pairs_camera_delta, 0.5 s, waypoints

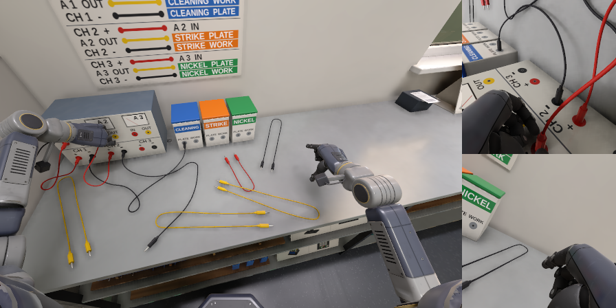R 276 27 634, -15 26 95, 0 -96 27, 72, tips 15 -12 123, 16 105 124, 6 44 74, -10 40 66, -21 39 60. L -487 -51 688, -37 -6 93, -92 -11 -37, 8, tips 18 -30 107, 18 -63 108, 6 -43 73, -10 -41 63, -21 -39 58. Base. Head 0 46. Camera 582, 0 -70 -72

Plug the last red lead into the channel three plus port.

R: position x=+0 y=+0 z=+1 rotation rx=-0.3 ry=+0.2 rz=-0.2 grip=-1 thumb thumb_x=+0 thumb_y=+0 thumb_z=+0 index index_x=+0 index_y=+0 index_z=+0 middle middle_x=+0 middle_y=+0 middle_z=+1 ring ring_x=+0 ring_y=+0 ring_z=+1 little little_x=+0 little_y=+0 little_z=+0 | L: position x=+5 y=+8 z=-35 rotation rx=-0.1 ry=+0.2 rz=-0.1 grip=+3 thumb thumb_x=+0 thumb_y=+1 thumb_z=+0 index index_x=+0 index_y=-2 index_z=+0 middle middle_x=+0 middle_y=+0 middle_z=+1 ring ring_x=+0 ring_y=+0 ring_z=+3 little little_x=+0 little_y=+0 little_z=+1 | base forward=+0 left=+0 turn_left=+0.0 | head pan=+0.0 tilt=+0.1
